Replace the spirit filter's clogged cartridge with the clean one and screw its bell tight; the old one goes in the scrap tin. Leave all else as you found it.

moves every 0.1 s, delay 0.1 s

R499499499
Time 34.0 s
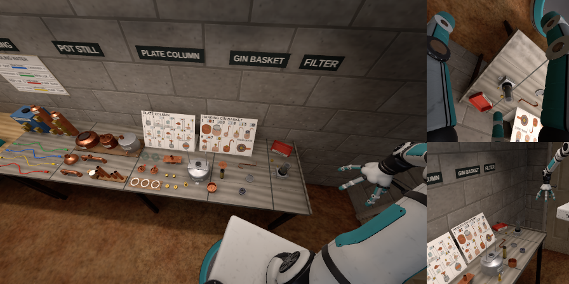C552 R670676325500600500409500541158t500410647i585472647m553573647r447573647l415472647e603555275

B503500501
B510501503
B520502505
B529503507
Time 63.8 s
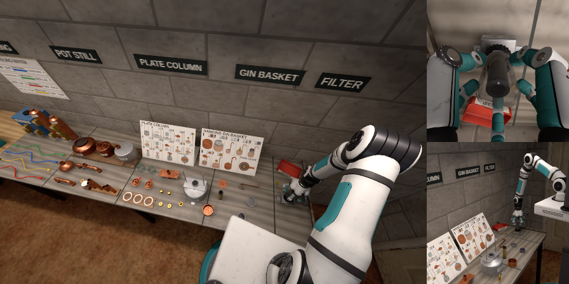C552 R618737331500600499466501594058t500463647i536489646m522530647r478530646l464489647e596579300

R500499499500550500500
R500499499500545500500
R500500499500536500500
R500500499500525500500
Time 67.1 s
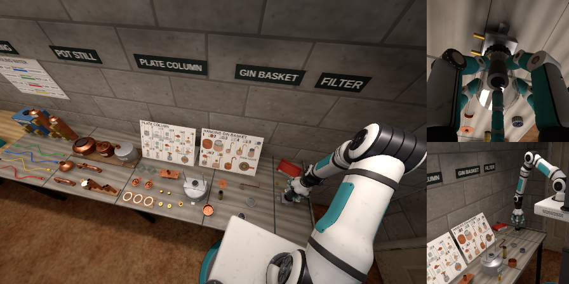C552 R618733331500600500424500435046t500469646i529491646m518525647r481525646l470491647e595576298

R500494499500502500500
R500487499500504500500
R500476499500507500500
R500465499500509500500
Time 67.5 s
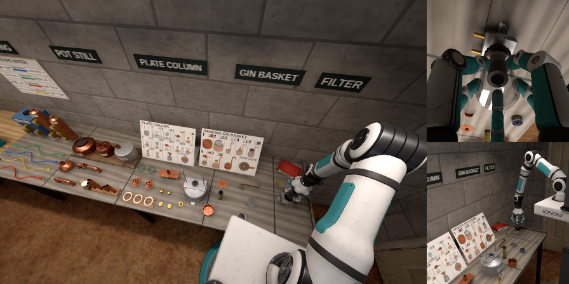C552 R618731331500600500424500436046t500469646i529491646m518525647r481525646l470491647e595575297

R500454499500511500500
R500447497500512500500
R502448487500512500500
R504456473500512501500
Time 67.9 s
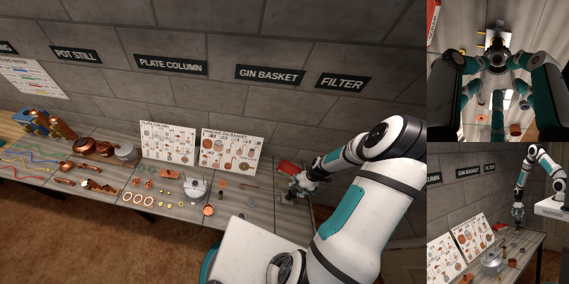C552 R618716331501600500416500446046t500469646i529491646m518525647r481525646l470491646e589561289

R507475458500512501500i486504493m489487493l516505493
R508496448499512500500
R507517450499512500500
R506533460500512500500
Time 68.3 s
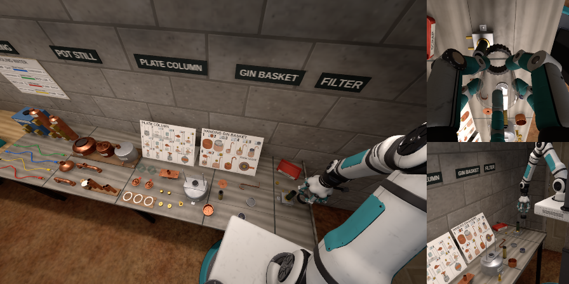C552 R620701318500600500407500463046t500469646i529491646m517525647r481525646l470490647e587551276

R504547476500512500500
R501554489499511500500
R500554497499511500500
R499549499500512500500
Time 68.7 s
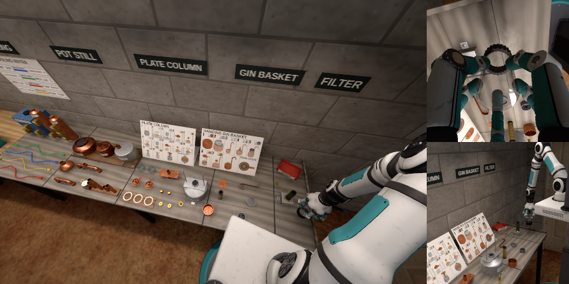C552 R622720304500600500402500482046t500469646i529491646m517525647r481525646l470490647e599561281

R499542499501512499500
R500536499501512499500
R500528499500511499500
R499521499500509500500
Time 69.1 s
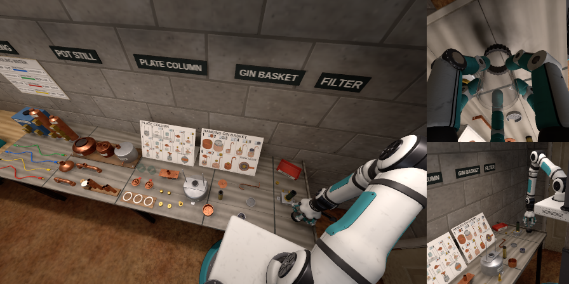C552 R622740303500600500400500500046t500469646i529491646m517525647r481525646l470490647e607577289

R499514499501506500500
R500508499500503500500
R501503500
hold
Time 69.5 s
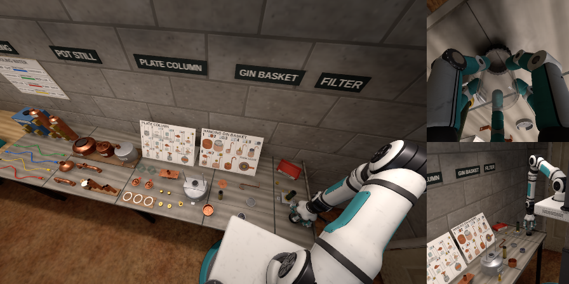C552 R622747303500600500400500510046t500469646i529491646m517525647r481525646l470490647e610584291

R499500499
hold
Rt500508497i489503496m492490496r507491495l512504495
R500500499501500500500t500503499i496501499m497497499r503497499l504501499
Rt500499500i501500500m500501500r500501500l499500500
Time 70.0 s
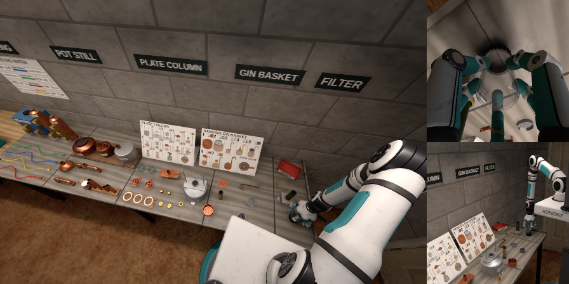C552 R622747303500600499400500510046t500469646i529491646m517525647r481525646l470490646e610584292

hold
R499499499500500500500t500499500m500500499r499500500l499500500
R499495499t500499500i500499500m500500499r499500500
R499488499t500497500i502499500m501502500r498502500l497499500
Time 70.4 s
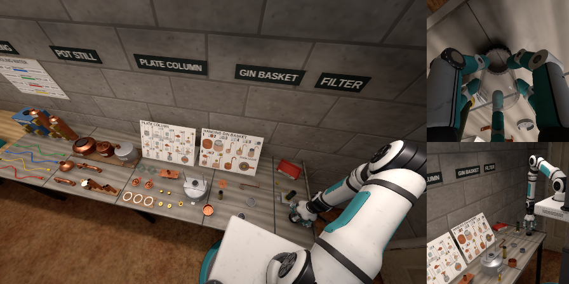C552 R622747303500600500401500510049t500468646i531491646m518527647r480527646l469490647e610584291

R500476499t500493500i507497500m505506500r496506500l493497500
R500465501t500494500r497505500
R499456506m503504500l496499500
R497453515m501501500
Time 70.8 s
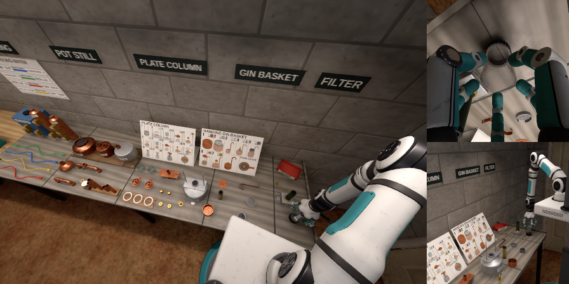C552 R622738303500600500400500510060t500462646i536488646m522531647r477531647l463488647e606575288

R495466530
R494484542500501500500
R494496543
R494499538
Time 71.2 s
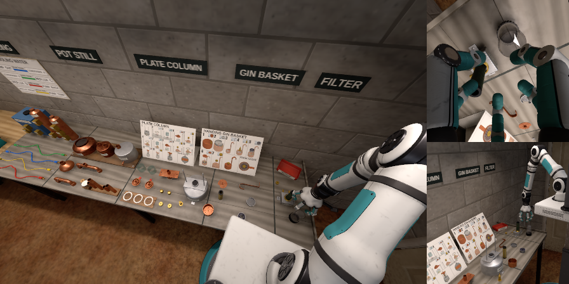C552 R620724316500600500401500511063t500461646i538488646m523532647r477532647l462488647e597566288

R495499529
R496500521
R498503513
R499504506
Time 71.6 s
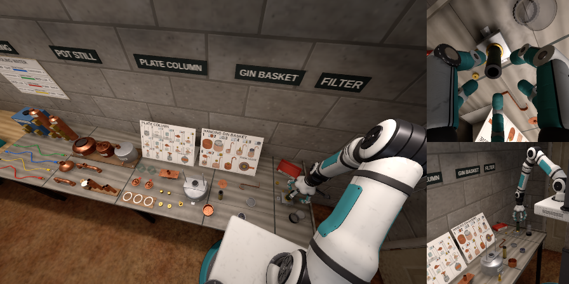C552 R618724328500600500401500511063t500461646i538488646m523532647r477532647l462488647e593569293

R500502501
hold
hold
R500504499t500501500i499501500m499498500r501499500l502500500
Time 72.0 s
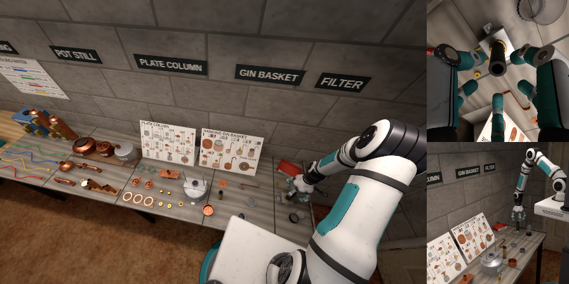C552 R618725331500600500401500511063t500461646i538488646m523532647r477532647l462488647e593570295

R500508499t500505500i496502500m497495500r503496500l506501500
R500512499
R501514499t500504500i496501500m497496500r503496500l505502500
R500515499t500504500i496501500m497496500r503496500l505502500
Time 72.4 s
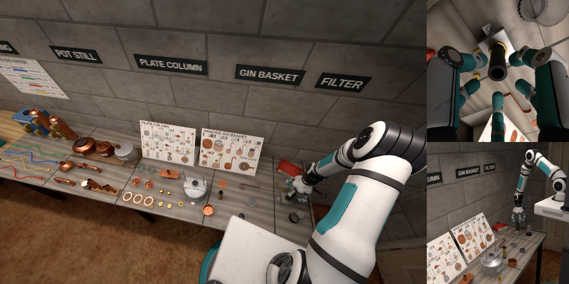C552 R618728331500600500401500511056t500464646i535489646m521529647r479529647l466489647e594573296

R500514499t500504500i496501500m497496500r503496500l505502500
R500511499t500504500i496501500m497496500r503496500l505502500
R500508499t500504500i496501500m497495500r503496500l506502500
R500504499t500504500i496501500m497495500r503496500l506502500
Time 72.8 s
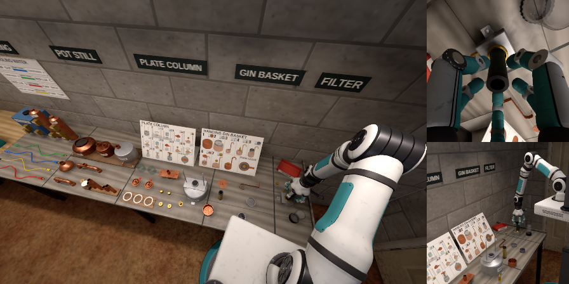C552 R618735331500600500401500511044t500470646i530490646m517524647r482524647l472491647e596577299

R500502499t500504500i496501500m497495500r503496500l506502500
Rt500504501i496501501m497495500r503496500l506502500
R500500499t500504501i496501501m496495500r503496500l506502500
Rt500505500i495502500m496495500r503496500l506502500
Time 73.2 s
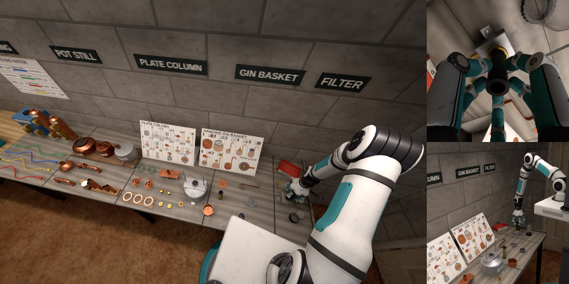C552 R618736331500600500401500511033t500474647i526491647m514518647r485520647l479493647e596579299

R500500499t500506499i494502499m499499499r503496499l502501499
Rt500506500i494502500r503496500
Rt500501500i495502500r501499500
Rt500503498i496501498m495494497r503496498l508502497
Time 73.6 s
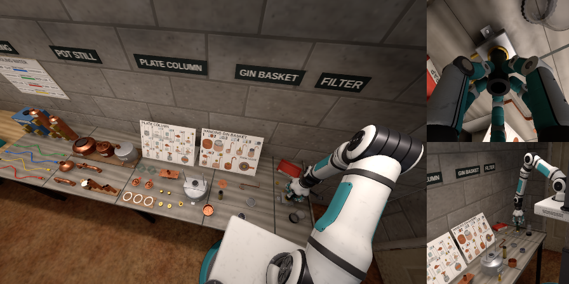C552 R618736331500600500401500511027t500479648i521493647m513518647r487517647l480494647e596579299

Rt500507495i491503494m491489494r507491493l514504494
Rt500511494i486504491m489485492r510486491l518505491
Rt500511494i485505491m489486491l517506491
R500496499r509488492
R500491499
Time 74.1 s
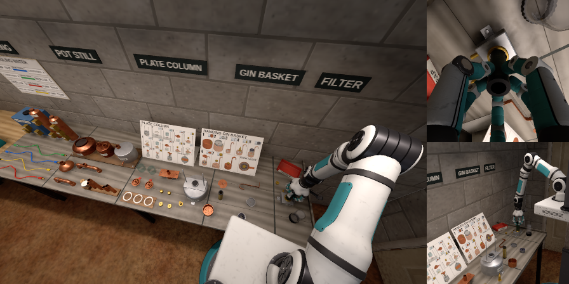C552 R618736331500600500401500511025t500479646i521493646m513516647r488516646l482494647e596579299

R500480499
R500468499
R505464508
R514469524499501500500
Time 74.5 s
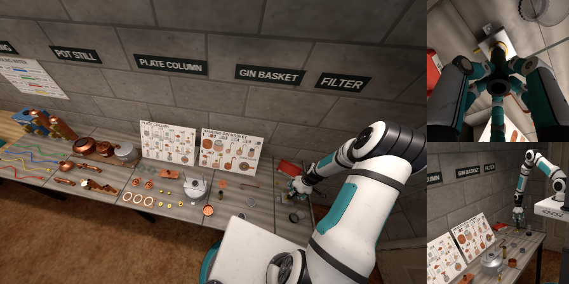C552 R618726331500600501401500511025t500480646i521494646m513516647r488516646l482494647e594573296

R522480540
R526491550
R528498553
R528499553
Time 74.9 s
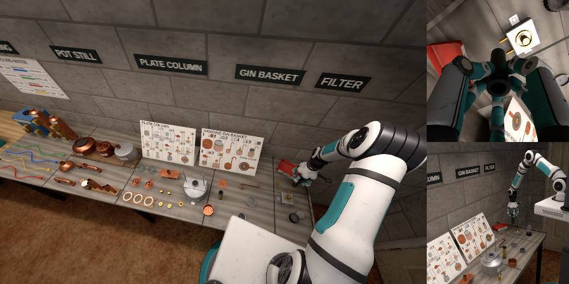C552 R628719350500600499401500512025t500480646i520494646m513516647r488516646l482494647e594574298

R527500551
R526502549
R522509541
R516519530
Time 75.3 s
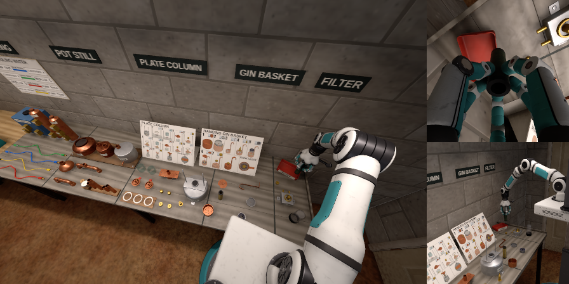C552 R639721372500600499401500512025t500480646i520494646m512516647r488516646l482494647e597590305

R510525518i485503492m489487492r510489492
R505525508
R502519502
R500512500501501500500
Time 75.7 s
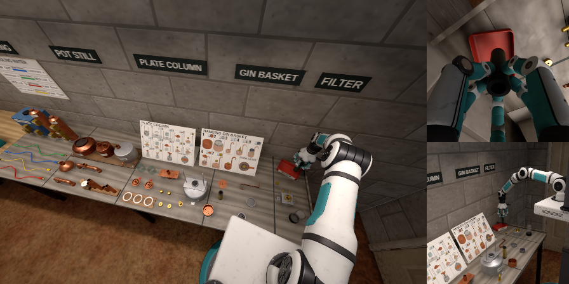C552 R642730378500600499401500512025t500480646i520493646m513516647r488516646l482494647e599607309

R500506499
hold
hold
hold
R496502500
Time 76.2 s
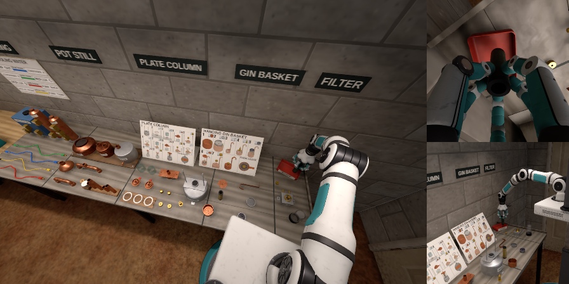C552 R643734379500600500401500513025t500480646i520493646m513516647r488516646l482494647e599610309

R492507501
R492514501
R494518500
R497517499501500500500
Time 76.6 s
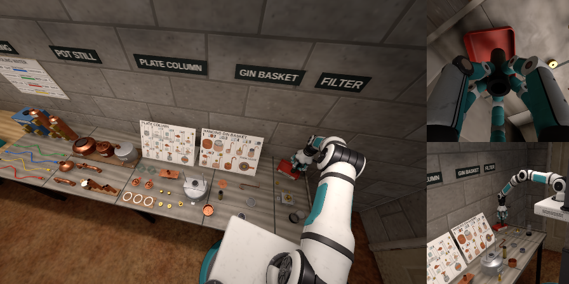C552 R641736379500600499401500513025t500480646i520493646m513516647r488516646l482494647e598612310

R499513499
R500508499
R500505499
hold
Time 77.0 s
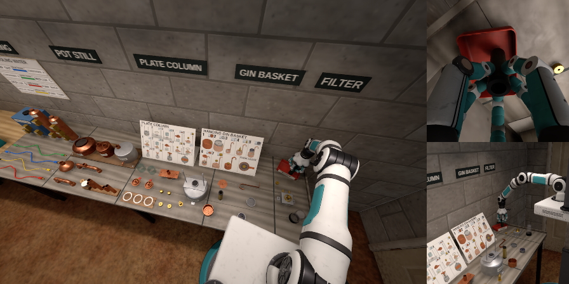C552 R639744379500600500401500513025t500480646i520493646m513516647r488516646l482494647e598618311

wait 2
Rt500505497i492502496m494493496r505494496l508503496
Rt500500501i499500500m500499500r500499500l501500500
Rt500499500i501500500m500501500r500501500l499500500
R500498499m500501500r500501500
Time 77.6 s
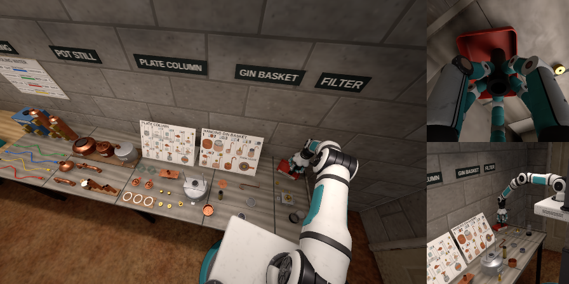C552 R640744380500600500401500513027t500478647i522493647m513517647r488517647l481494648e598618311

R500494499t500500499i500500499m500501499r500501499l499500499
R499487498t500499499i501500499r499501499
R496474497t500495499i504498499m503504499r497504499l495498499
R490465495t500491500i509497500m506508500r495507500l490497500
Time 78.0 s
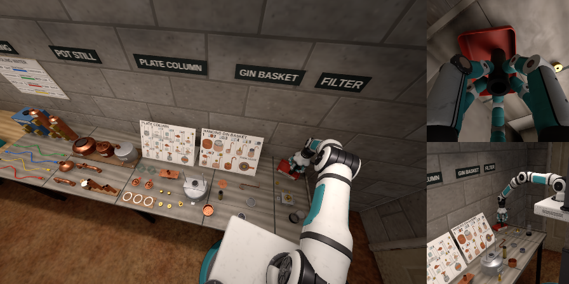C552 R639741379500600500401500513030t500477646i523493646m514518647r487518646l480493647e598615311

R471472490t500490501i509497501m506509500r494508501l489496500
R452485483t500494501i506498501m504506500
R442494479m501503500l496499500
R441497478
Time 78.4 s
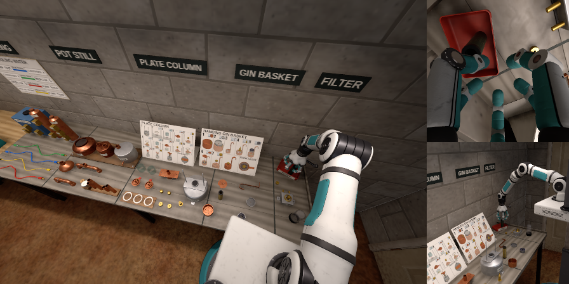C552 R624731375500600501401500513049t500467647i531490647m520526647r481526647l469490647e593598310

R441499478
R441499478
R441500478
R441500478499501500500
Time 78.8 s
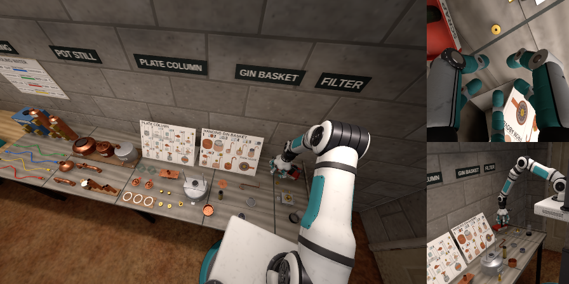C552 R602731367500600501401500513050t500467647i531490647m519527647r481526647l468490647e581585311

R441499478
R441499478
R441499478
R441499478
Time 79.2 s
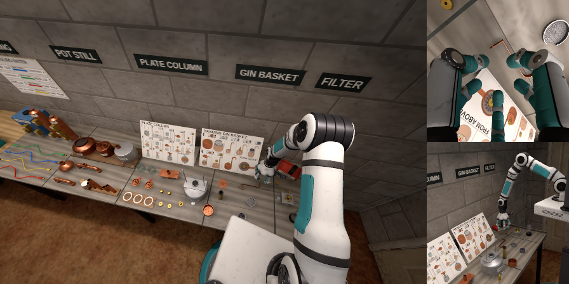C552 R573731356501600500401501514050t500467647i531490647m519527647r481527647l468490647e567578311

R442499478
R442499478
R441499478
R441499478
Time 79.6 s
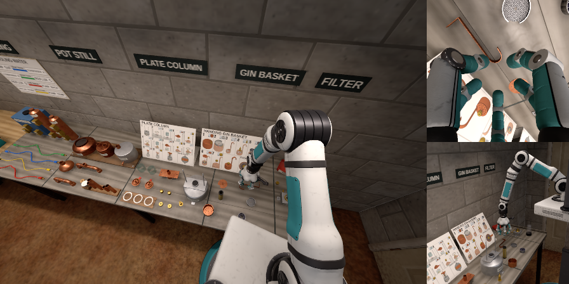C552 R551730347501600500401501513050t500467647i531490647m519527647r481527647l468490647e555573310

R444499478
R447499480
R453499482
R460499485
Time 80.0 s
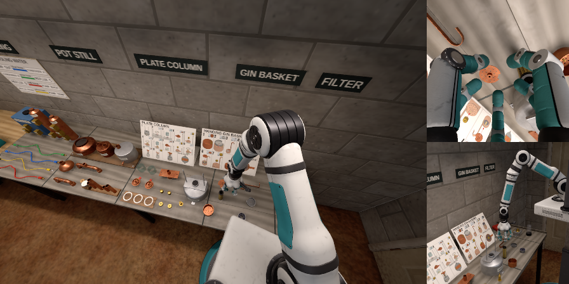C552 R528730339501600500401501513050t500467647i531490647m519527647r481527647l468490647e539572306

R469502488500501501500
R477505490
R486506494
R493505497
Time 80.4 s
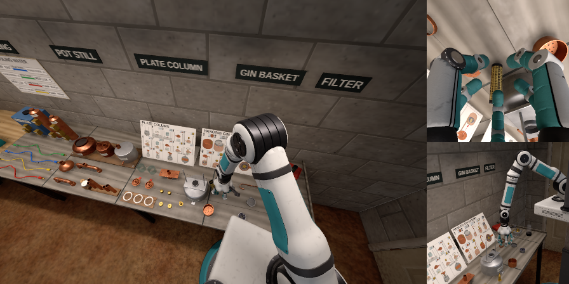C552 R515732334501600500401501514050t500467647i531490647m519527647r481527647l468490647e529573304

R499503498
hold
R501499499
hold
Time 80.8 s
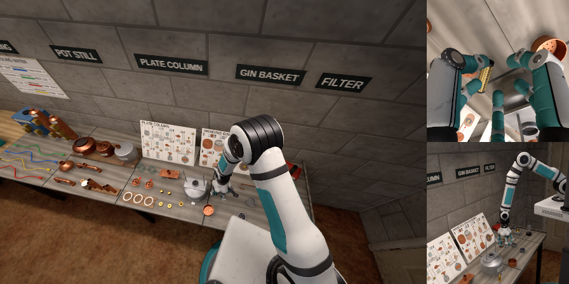C552 R514733334500600500401500514050t500467647i531490647m519527647r481527647l468490647e527574304

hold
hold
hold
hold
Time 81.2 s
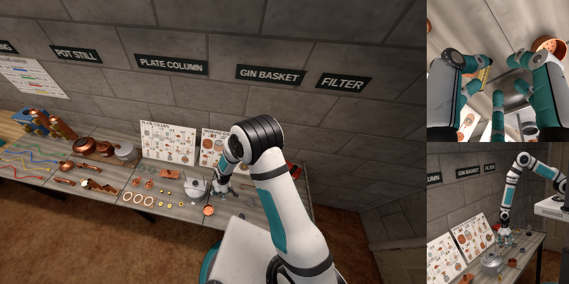C552 R514733334500600500401500514050t500467647i531490647m519527647r481527647l468490647e528574304

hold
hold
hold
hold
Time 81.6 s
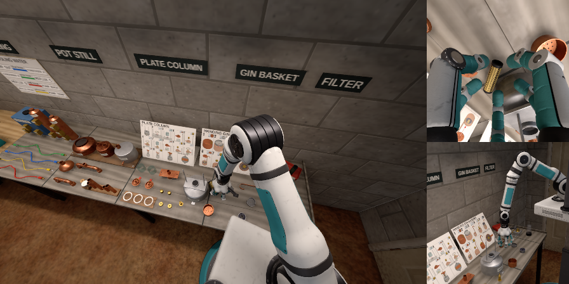C552 R514733334500600500401500514050t500467647i531490647m519527647r481527647l468490647e528574304

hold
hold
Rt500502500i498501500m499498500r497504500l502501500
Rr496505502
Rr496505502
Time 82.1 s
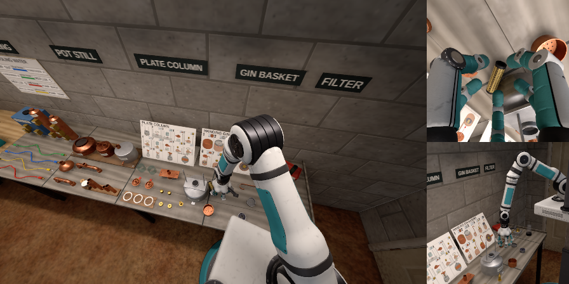C552 R514733334500600500401500514050t500468647i531490647m519527647r480527647l469490647e528574304

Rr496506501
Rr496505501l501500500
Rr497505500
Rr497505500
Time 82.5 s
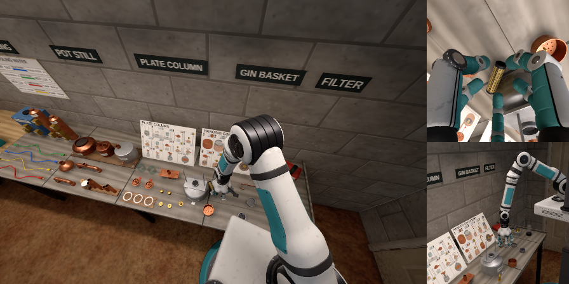C552 R514733334500600500401500514053t500469647i529491647m518525647r475534649l470491647e528574304

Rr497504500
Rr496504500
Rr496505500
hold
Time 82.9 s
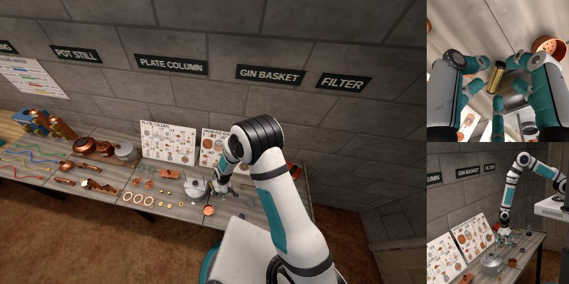C552 R514733334500600500401500514057t500469647i529491647m518525647r472539649l471491647e528574304

Rr497505500
R500500499501500500500r497504500
R499503499503501501500r497504500
R498506499505503502500r498503500
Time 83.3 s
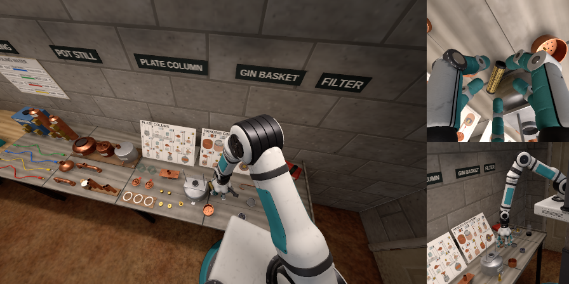C552 R514733334500600500401500514062t500469647i529491647m518525647r468544649l471491647e527574304

R497512499508506504500r498503499
R495517500511508506500r498503499
R494521500512509508500r498503499
R494522500512509510500r497504499
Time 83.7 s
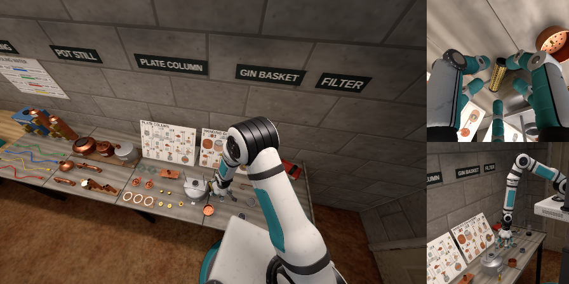C552 R512739335495599511403493521064t500469647i529491647m518525647r466547648l471491647e526577306

R495520500510508512500r497504499
R496517500507507513500r497504499
R497511499505505511500r497504499
R498506499503503507500
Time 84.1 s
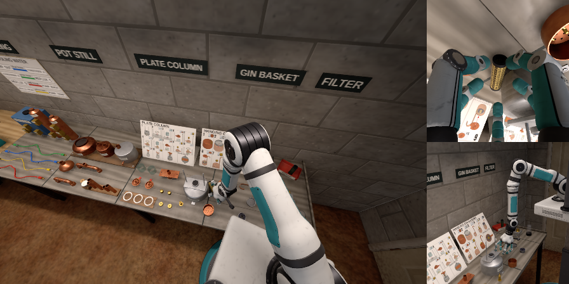C552 R509748336481595526409474531068t500469647i529491647m518525647r463552647l471491647e525587310

hold
R500500499500500501500
hold
hold
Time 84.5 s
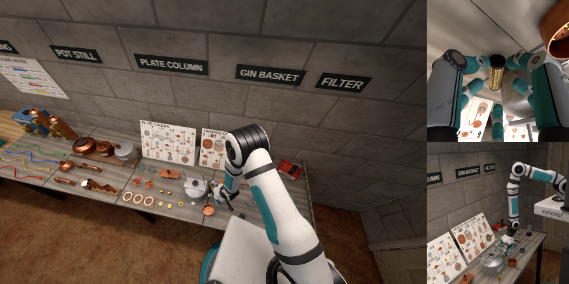C552 R508749336476593529411467533070t500469647i529491647m518525647r461554646l471491647e526590312

hold
hold
R500503500
R499507502
R498511503
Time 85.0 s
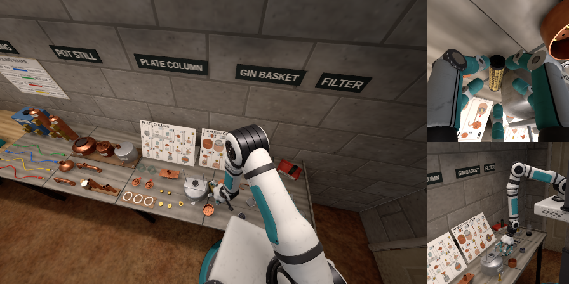C552 R508751336476593529411467532070t500469647i529491647m518525647r461554646l471491647e526590312

R497514503
R496514503
R497512503
R498509502
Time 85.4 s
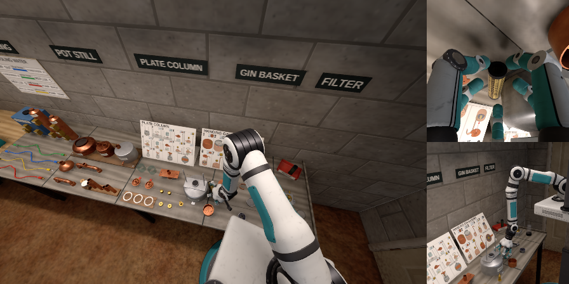C552 R507757338476593529411467532070t500469647i529491647m518525647r461554646l471491647e525596314

R499506501
R499503500
hold
hold
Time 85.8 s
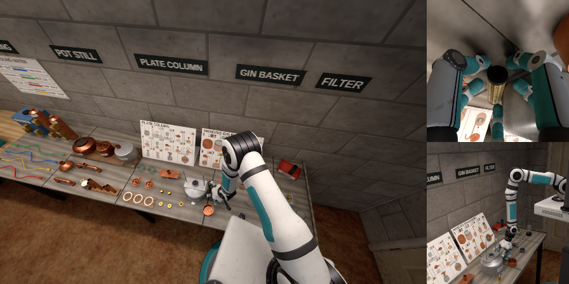C552 R506759339476593529411467532070t500469647i529491647m518525647r461554646l471491647e524599314

hold
R501499499m498498500l502501500
hold
Rl502501500
Rm499498500l502500500
Rm499498500l502500500
Rl502500500
Rm499498500l502501500
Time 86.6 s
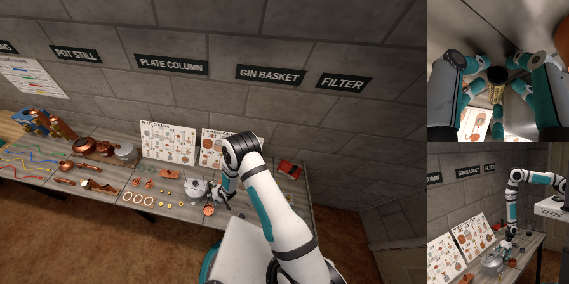C552 R506759339476593529411467532068t500469647i529491647m516522647r461554646l474491647e524600315

Rm499498500l502501500
Rm498498500l502501500
Rl502501500
Rm498498500l502501500
Rl502501500
Rm499498500l502501500
Rm499498500l502500500
Rm499498500l502500500
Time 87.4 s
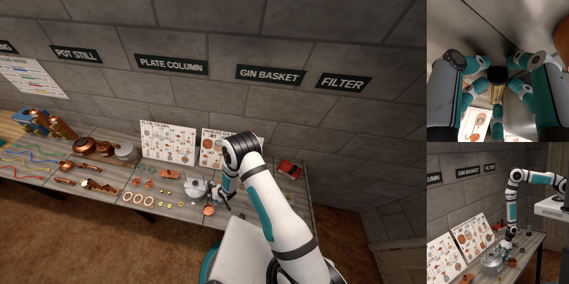C552 R506759339476593529411467532065t500469647i529491647m513518647r461554646l478493647e524600315

Rm499498500l502500500
Rm498498500l502501500
Rl502501500
R501499498
Rm498498500l502501500
R503499496
R505499493
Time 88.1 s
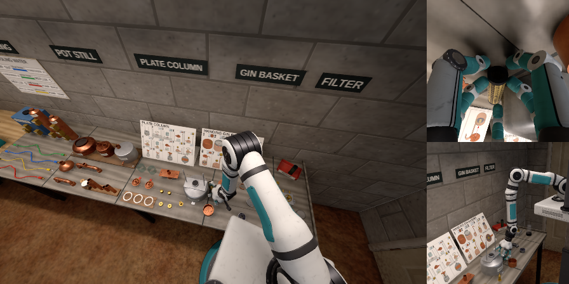C552 R506759338476593529411467532063t500469647i529491647m512517648r461554646l479493648e524599315

R509499489
R513499485
R519499482
R522499481
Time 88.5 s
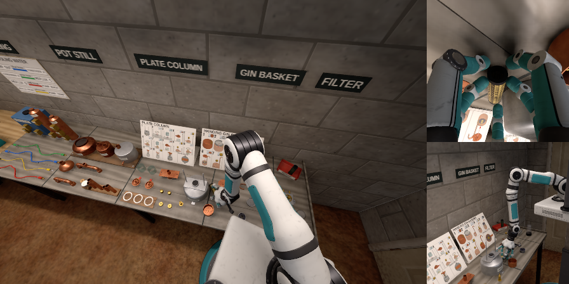C552 R510759335476593529411467532063t500469647i529491647m512517648r461554646l479494648e526599315

R523499481
R523500482
R520500483
R515500485
